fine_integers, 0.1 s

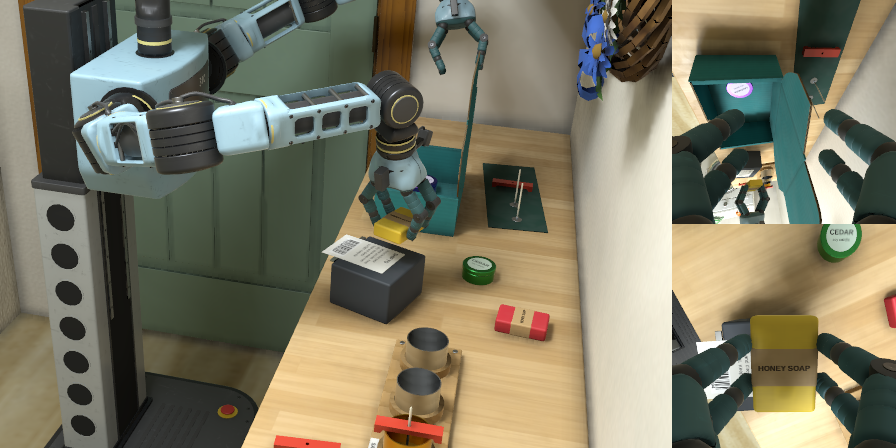R 539 -195 142, 10 20 -97, 92 -40 1, 47, tips 19 -31 131, 19 32 131, -19 32 131, -19 -31 131. L 574 347 242, 24 -46 -86, 97 12 21, 61, tips 19 39 131, 19 -38 131, -19 -38 131, -19 38 131. Base. Camera 676 -1438 785, -17 87 -47, 98 21 5
53946,-19485,14227,-25185,-16486,-2903,4675,1858,-3102,13063,1857,3193,13103,-1857,3156,13102,-1857,-3148,13086,57394,34654,24189,17905,19092,-2372,6076,1896,3860,13133,1857,-3836,13085,-1857,-3844,13090,-1857,3811,13077,0,0,0

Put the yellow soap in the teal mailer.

54292,-19765,14002,-25171,-16461,-2872,3232,1858,-2078,12877,1857,1581,12805,-1857,1556,12798,-1857,-1621,12795,57772,34366,24067,17917,19116,-2375,6117,1894,3854,13137,1857,-3863,13085,-1857,-3870,13090,-1857,3826,13078,57,-61,9
